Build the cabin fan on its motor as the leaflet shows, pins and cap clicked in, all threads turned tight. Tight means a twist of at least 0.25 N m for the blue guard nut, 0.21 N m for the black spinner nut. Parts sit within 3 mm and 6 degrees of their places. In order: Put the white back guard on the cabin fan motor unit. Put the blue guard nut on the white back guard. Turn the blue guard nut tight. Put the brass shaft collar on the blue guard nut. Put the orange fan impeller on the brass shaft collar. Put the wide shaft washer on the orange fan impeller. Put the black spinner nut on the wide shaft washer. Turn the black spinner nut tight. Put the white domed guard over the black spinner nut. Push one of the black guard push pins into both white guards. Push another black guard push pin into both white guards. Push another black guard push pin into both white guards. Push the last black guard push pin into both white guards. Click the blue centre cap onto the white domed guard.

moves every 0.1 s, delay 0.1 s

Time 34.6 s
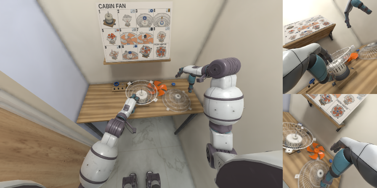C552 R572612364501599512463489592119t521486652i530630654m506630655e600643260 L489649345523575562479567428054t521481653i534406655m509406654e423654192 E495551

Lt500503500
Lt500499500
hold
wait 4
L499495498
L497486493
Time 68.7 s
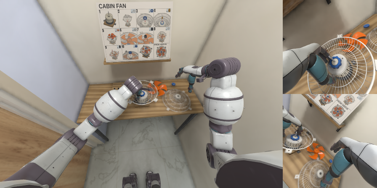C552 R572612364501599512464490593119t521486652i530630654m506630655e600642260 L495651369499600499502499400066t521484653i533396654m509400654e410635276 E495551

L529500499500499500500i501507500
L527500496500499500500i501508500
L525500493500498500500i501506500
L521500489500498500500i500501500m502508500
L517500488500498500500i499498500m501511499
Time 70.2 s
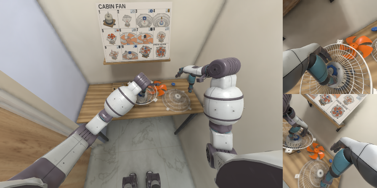C552 R572612364501599512463489592119t521486652i530630654m506630655e600643261 L497650376500600499517499401069t524489653i533400655m509400654e419635281 E495551

L478501510500498500500t494492500
L482501511500498501500
L490501493500497501500t499489500e491500495
L497501471500497500500
L502501460501497500500t502499500
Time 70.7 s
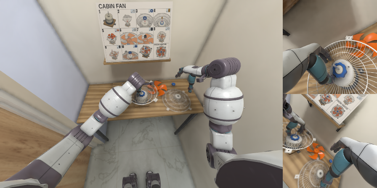C552 R572612364501599512464490593119t521486652i530630654m506630655e600643260 L491651372500600499521499402059t518480653i533400655m509400654e414636276 E495551

L505499462t503504500
L506500484500498501500
L509501507499497501500
L515501516499497500500i501506500
L522501514499498500500i502503500
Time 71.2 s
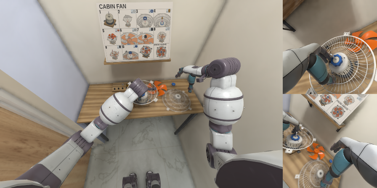C552 R572612364501599512464490593119t521486652i530630654m506630655e601643260 L495651368499600500528500404065t521484653i532397655m509400654e418638274 E495551

L527500510499499500500e522497515
L529499507500499500500i502506500e523497515
L527499504500499500500t500501500i501508500e523499510
L526500500500499500500e522500507
L524499494500498500500i499500500m501508499e518501503
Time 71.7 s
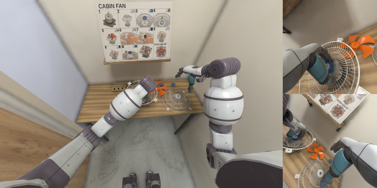C552 R572612364501599512463490593119t521486652i530630654m506630655e601642260 L507651371499600499531499405066t521484653i534403655m509392655e430637280 E495551

L517500491500498500500i499497500m500510499
L496500499500498500500m500513499
L476500509500497500500i500498500m499515499
L470501510m498516498
L474503505m497513498
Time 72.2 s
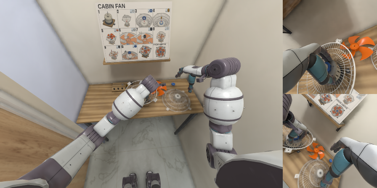C552 R572612364501599512464489592119t521486652i530630654m506630655e600643260 L503651372499600499535500406064t521484653i533400655m510400655e428637280 E495551

L487502501m498509498
Lm499504499
Lm500496501
L501501501500500500500m501493501
Lt501500500m501492501
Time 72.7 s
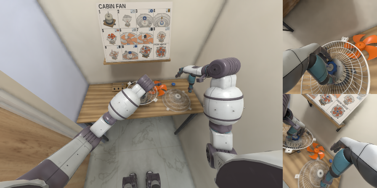C552 R572612364501599512464489592119t521486652i530630654m506630655e600643260 L500651373499600499535500406063t521485653i533400654m509403654e426638279 E495551

L500501500
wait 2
Lt500497500i500502500m500502500
Lt500494500i500505500m500505500
hold
Lt500495500i500505500m500505500
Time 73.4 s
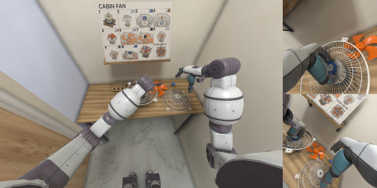C552 R572612364501599512463489592119t521486652i530630654m506630655e600643260 L500651373499600499535500406059t521482653i534403655m509403654e426638279 E495551

Lt500496500i500505500m500505500
Lt500496500i500505500
Lt500496500i500505500m500505500
Lt500496500i500499500m500499500
Lt500495499i500502499m500502499
Lt501485497i499507499m500507498
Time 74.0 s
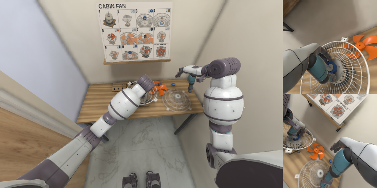C552 R572612364501599512463489592119t521486652i530630654m506630655e600643260 L500652373499600499535499406049t521477653i534408654m509407654e426638279 E495551

Lt502476495i499513498m499512497
Lt502474495i499514498m499513497
Lt502473494i499515497m499514496
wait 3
L500501500500501500500
L500501500500504500500
L500501500500508500500
L500501500500510500500e485496501
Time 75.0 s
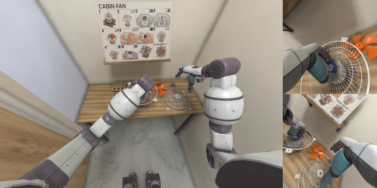C552 R572612364501599512463489592119t521486652i530630654m506630655e600643260 L500652373499600499532499405046t523476653i534409654m508409654e424637279 E495551

L500501500500512500500
L500501500500515500500t498473494m501512497
L501501500500518499500
L501501500500521499500t494473493m501511497
L501501500500520500500
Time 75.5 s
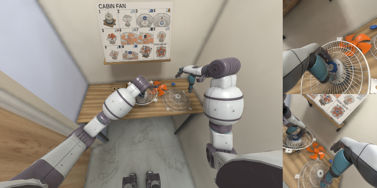C552 R572612364501599512463489592119t521486652i530630654m506630655e600643260 L499652373499600499507499400045t528476653i534409654m508411654e415635279 E495551

L501501500500513500500t492473493
L502501500500506499500t491474493
hold
Lt489474493m501509497
hold
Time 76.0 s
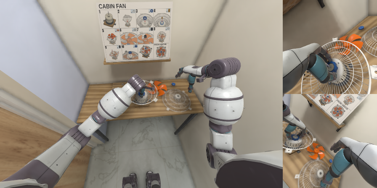C552 R572612364501599512463489592119t521486652i530630654m506630655e601643260 L499652373500600500494500400045t528475653i534409654m508412654e412634279 E495551

Lt488474493
hold
Lt487474493
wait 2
Lt494487498i500507499m501505499
Lt501500500i500501500m500501500
Lt501500500i500499500m500499500
Lt501500500
Lt500500499i500499500m500499500
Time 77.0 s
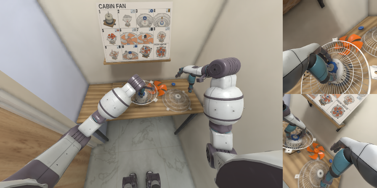C552 R572612364501599512463489592119t521486652i530630654m506630655e600643260 L499652373500600500493500400048t526478653i534408654m508410654e412634279 E495551

Lt500501500i500499500m500499500
Lt500504500i500495500m500495500
Lt497505500i500493500m501493500
Lt496504500i500493500m502493500
Lt495503500i500495500m501497500
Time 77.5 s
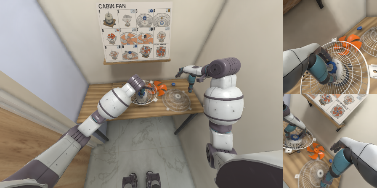C552 R572612364501599512463489592119t521486652i530630654m506630655e600643260 L500652373500600500492500400058t524481653i533402654m508403654e411633279 E495551

Lt495503500m501500500
Lm500501500
L499496500
L499488500t500499500i500502500
L500482500t502495500i500502500m500501500
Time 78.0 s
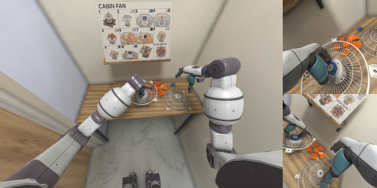C552 R572612364501599512463489592119t521486652i530630654m506630655e600643260 L500648373500600500492500400061t520483653i534400654m509403654e411633279 E495551

L500482499t502491500i500504500m500503500
L500487499t501499500i500502500m500500501
Lm500499500e498496504
L500499500t500504500
hold
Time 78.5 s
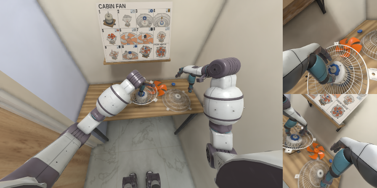C552 R572612364501599512464489592119t521486652i530630654m506630655e600643260 L499644372500600500492500400057t521481653i534402654m509403654e411631282 E495551

hold
L490496502501503499500t500496500i500503500m500504500
L478492505501506498500t500493500i500507500m500507500
L465488509502509497500t500490500i500510500m500510500
L456486511503512497500t500489500i500511500m500511500
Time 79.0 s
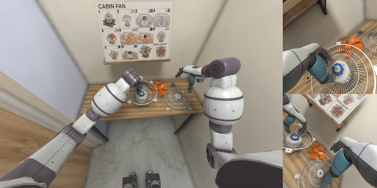C552 R572612364501599512463489592119t521486652i530630654m506630655e600643260 L491641375502600501484502401045t521475653i534409654m509409654e402629280 E495551

L451486512503514496500t500490500i500511500m500511500
L449488513503515496500t500491500i500506500m500505500
L448495515504515496500t500498500i500504500m500505500
L449503517504516496500t500497500i500503500
L456516521504517496500t500499500i500501500m500502500
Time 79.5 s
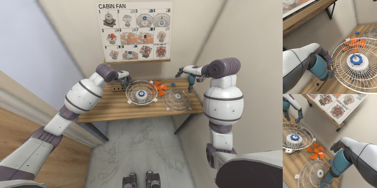C552 R572612364501599512463489592119t521486652i530630654m506630655e600643260 L465637382509599506457510410025t521465653i534420654m509420654e379619272 E495551

L465526526504517496500t501492498i500504499m500504499
L478535532503517498500t500499500i500501500m500501500
L490537537503516499500t500496499i500502500m500502499
L502535541502516501500t499503501i500499501m500498501
L510531542500515504500
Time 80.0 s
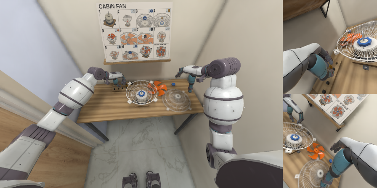C552 R572612364501599512464490593119t521486652i530630654m506630655e601643260 L456656402513599507429514431019t522461653i534422655m509422654e380615278 E495551

L516525542499514506500t500502501
L518521537498512507500
L513518525499507505500
L507515512500503503500
L501510503
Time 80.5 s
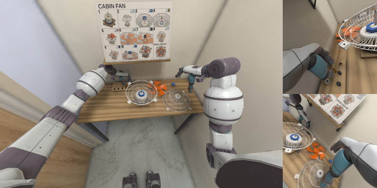C552 R572613364501599512464490593119t521486652i530630654m506630655e600642260 L461666416506600503418507443021t521463653i534421655m509421655e397611296 E495551

L500502500
hold
hold
hold
hold
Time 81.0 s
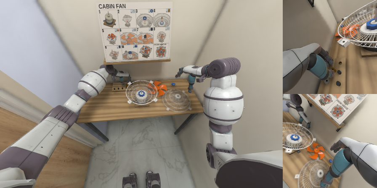C552 R572612364501599512464489592119t521486652i530630654m506630655e600643260 L462666416506600504419507442021t521463653i534421655m509421655e398611297 E495551

hold
L501507501500501500500
L502513502500501501500
L501516501
L500514501
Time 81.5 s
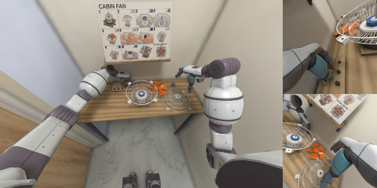C552 R572612364501599512464489593119t521486652i530630654m506630655e600643260 L462671417505600503418506443021t521463653i534421655m509421655e400612297 E495551

L499511500
L500507500
L500503500
hold
hold
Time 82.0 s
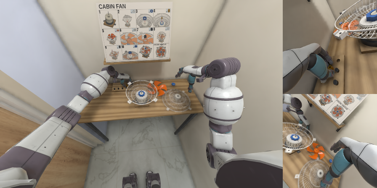C552 R572612364501599512464489592119t521486652i530630654m506630655e600643261 L462673417505600503418506443021t522462653i534421655m509421655e401612297 E495551

hold
hold
Lt499501500
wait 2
L500501500t500496500i500504500m500504500
L500500500500500499500t500495500i500506500m500506500
Lt500495500i500506500
Lt500495500i500506500m500506500
Lt500495500i500506500m500506500
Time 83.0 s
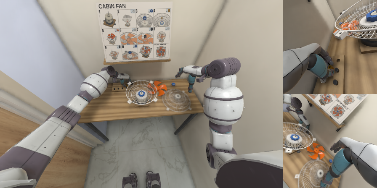C552 R572612364501599512463489592119t521486652i530630654m506630655e600643260 L462673417505600503418506443010t521458654i534427655m509427655e401613297 E495551

Lt500499500i500502500m500506500
L500500500t500497499i499503499m500502499
Lt501492497i499504498m500502497
L500500500t501490497m500502497
hold
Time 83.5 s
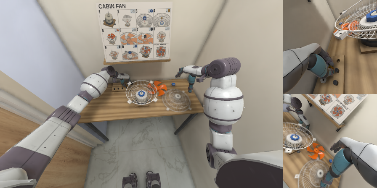C552 R572612364501599512463489592119t521486652i530630654m506630655e600643260 L462673417505600503418506443007t521457653i534430655m509430654e401613297 E495551

L500497500
L500494500m499504499
L500491500
L500490500i499505499
L500490500i499505498
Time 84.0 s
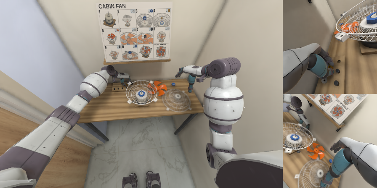C552 R572612364501599512463489592119t521486652i530630654m506630655e600643260 L462670417505600503418506443007t521457653i534429655m509430654e400612297 E495551

L500489500t501491497
L500493500
L500497500
hold
hold
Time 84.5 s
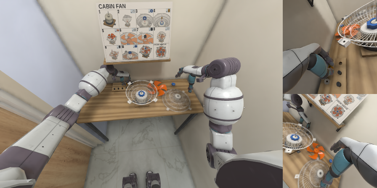C552 R572612364501599512463489593119t521486652i530630654m506630655e600643260 L462667417505600503418506443006t522456653i534430655m509430654e399611297 E495551

L495495492500499500500t501490497m500504498e488499493
L491490483500497499500e477502484
L486485473501496498500i499506498
L484483465501495498500
L483477461501494498500
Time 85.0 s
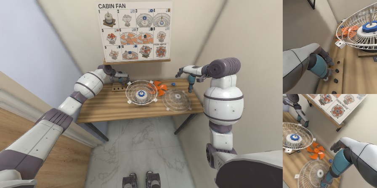C552 R572612364501599512463489592119t521486652i530630654m506630655e600643260 L457661406507600505422508438006t522456653i534430655m509430654e386613287 E495551

L487474459500493498500
L492471461500493499500
L499467464500493500500
L508464468499493500500
L518464472498494501500
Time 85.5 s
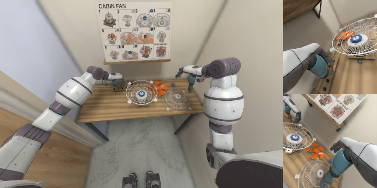C552 R572612364501599512463489592119t521486652i530630654m506630655e600643260 L454646388507599508430510429006t522456653i534430655m509430654e371612272 E495551

L529468478497494502500
L539473484497495501500
L546480488497496501500
L548485491497496501500
L549490492498496501500
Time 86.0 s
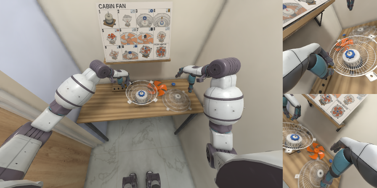C552 R572612364501599512464490593119t521486652i530630654m506630655e600642260 L472631377504600504437506422006t522456653i534430655m509430654e379613279 E495551

L549494491498497501500
L546498491499498501500
L541501492499498500500
L529506494499498500500
L517507497
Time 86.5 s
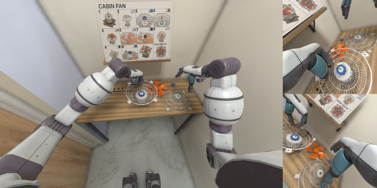C552 R572612364501599512464490593119t521486652i530630654m506630655e600642260 L496630373503600501441503419006t522456653i534430655m509430654e394618288 E495551

L506506499
hold
hold
L500500500
hold
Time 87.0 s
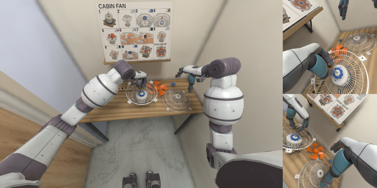C552 R572612364501599512463489592119t521486652i530630654m506630655e600643260 L499632372503600501442503419006t522456653i534430655m509430654e396619288 E495551

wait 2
L500504501
L501509501500499500500
L501510501
L501508501
L500504500501500499500
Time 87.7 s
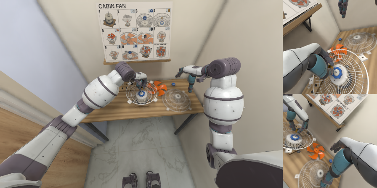C552 R572612364501599512463489593119t521486652i530630654m506630655e600643260 L499635373503600501443503418006t522456653i534430655m509430654e396620287 E495551

hold
hold
hold
hold
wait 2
L500506500t500491498
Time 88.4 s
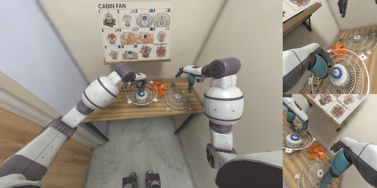C552 R572612364501599512464489592119t521486652i530630654m506630655e600642260 L500636373504600502443504418006t522456653i534430655m509430654e396621286 E495551

L500513500t500493498i499504499m500503499
L500517500m500502499
L500518500t500494498
L500520501t500494499i499503499
L500519501t501495499e498502496
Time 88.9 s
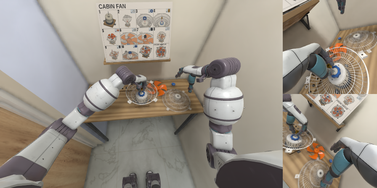C552 R572612364501599512463489593119t521486652i530630654m506630655e600643260 L500643373504600502442503418003t521454652i534432654m509430654e396623283 E495551

L500513501500500500500e498500497
L500509500
L501506500
hold
hold
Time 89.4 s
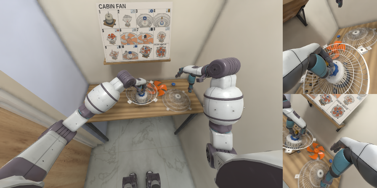C552 R572612364501599512464489592119t521486652i530630654m506630655e600643260 L500648373504600502442503418001t521453652i533433654m509432653e396624282 E495551

hold
L500500500
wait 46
Lt501499500i500499500
Lt500502500i500496500m500497500
Lt500507501i500491501m500492501
Lt500509501i500490501m500490501
Lt500509501
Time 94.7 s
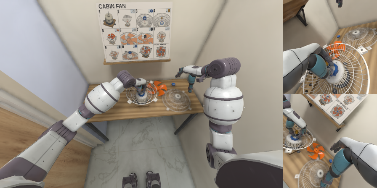C552 R572612364501599512464489592119t521486652i530630654m506630655e600643260 L500648373504600502442503418012t521458653i533425654m509425654e396624282 E495551

Lt500507500
Lt500506500
Lt500505501
hold
hold
L500500500500500501500
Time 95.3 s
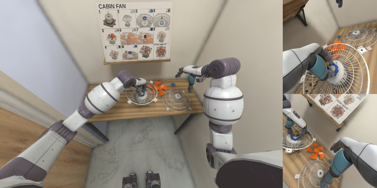C552 R572612364501599512464489592119t521486652i530630654m506630655e600643260 L500648373503600501442503418022t521464653i533422655m509421654e396624282 E495551

L500496500499500502500
L501491501498500503500
L501485501t500498500
L501483501
L500483500500500501500
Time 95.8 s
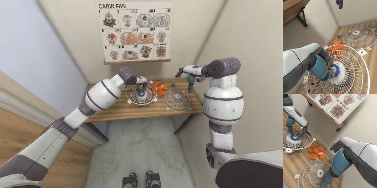C552 R572612364501599512464489593119t521486652i530630654m506630655e600643260 L500643373500600500442500418022t521464654i533422655m509421654e397621286 E495551

L500485500t500498499
L499491500
Lt500499500
hold
hold
Lt500498500i500502500m500502500
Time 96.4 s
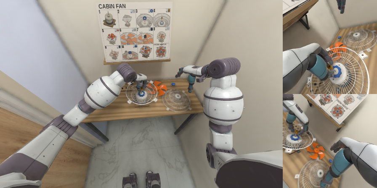C552 R572612364501599512463489592119t521486652i530630654m506630655e600643260 L500638373499600500442499418019t521462653i533423655m509422654e397620288 E495551

Lt500495500i500505500m500505500
Lt500494500
Lt500495500i500505500m500505500
Lt500495500i500505500m500505500
Lt500500499i500503500m500505500
Li500500499m500505500
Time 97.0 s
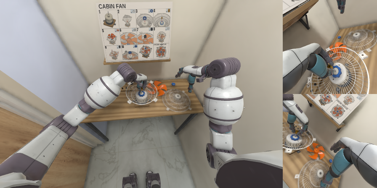C552 R572612364501599512463489592119t521486652i530630654m506630655e600643260 L500638373499600500442499418009t521457654i534428655m509429655e397620288 E495551

Lt500495498i500503499m500501499
Lt501489498i500504499m500501499
Lm500501498
Li499504499
Lm500503498
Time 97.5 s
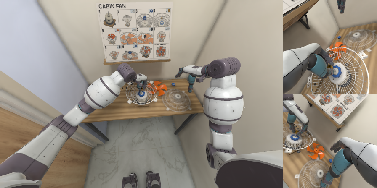C552 R572612364501599512463489592119t521486652i530630654m506630655e600643260 L499638373499600500442499418007t522456653i534429655m509429654e397620288 E495551

hold
hold
Lt501491497i499505498
Lt501490497m499504499
L501500500
L501501499t501489497i499505498
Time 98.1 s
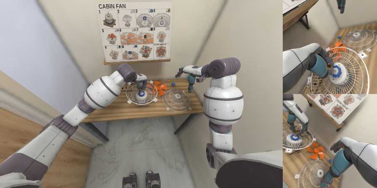C552 R572612364501599512463489592119t521486652i530630654m506630655e600643260 L500639373499600500442499418006t522456653i534429655m509429654e397620288 E495551

Lm500504498
L501501500
L502500502
L500501502
L499501502
